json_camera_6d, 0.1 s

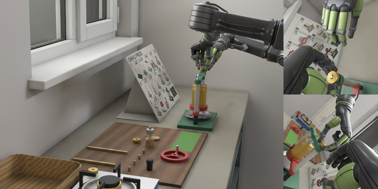R 296 -131 2036, -46 87 -20, -35 -38 -86, 30, tips 15 25 124, 21 69 125, 4 70 125, -12 70 122, -28 72 109. L 260 -116 1931, -4 96 26, 40 26 -88, 20, tips 16 -27 124, 24 -62 126, 6 -62 125, -10 -40 61, -21 -39 55. Base. Camera 588, 2 -97 -25
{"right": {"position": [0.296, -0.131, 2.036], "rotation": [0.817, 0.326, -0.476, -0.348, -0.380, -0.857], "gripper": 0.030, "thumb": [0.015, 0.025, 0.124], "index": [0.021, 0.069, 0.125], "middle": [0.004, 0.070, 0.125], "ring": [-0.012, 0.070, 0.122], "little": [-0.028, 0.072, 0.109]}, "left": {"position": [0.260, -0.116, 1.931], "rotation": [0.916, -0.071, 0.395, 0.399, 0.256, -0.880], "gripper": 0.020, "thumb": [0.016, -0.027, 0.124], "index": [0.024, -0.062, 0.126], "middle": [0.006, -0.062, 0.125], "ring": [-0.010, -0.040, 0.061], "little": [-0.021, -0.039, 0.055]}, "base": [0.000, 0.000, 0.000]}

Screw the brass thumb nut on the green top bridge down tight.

{"right": {"position": [0.297, -0.131, 2.036], "rotation": [0.817, 0.327, -0.476, -0.348, -0.380, -0.857], "gripper": 0.030, "thumb": [0.015, 0.025, 0.124], "index": [0.021, 0.070, 0.125], "middle": [0.004, 0.070, 0.125], "ring": [-0.012, 0.070, 0.122], "little": [-0.028, 0.072, 0.109]}, "left": {"position": [0.260, -0.116, 1.932], "rotation": [0.997, 0.004, 0.083, 0.079, 0.274, -0.958], "gripper": 0.004, "thumb": [0.016, -0.041, 0.120], "index": [0.022, -0.053, 0.123], "middle": [0.006, -0.055, 0.123], "ring": [-0.010, -0.041, 0.058], "little": [-0.021, -0.040, 0.053]}, "base": [0.000, 0.000, 0.000]}
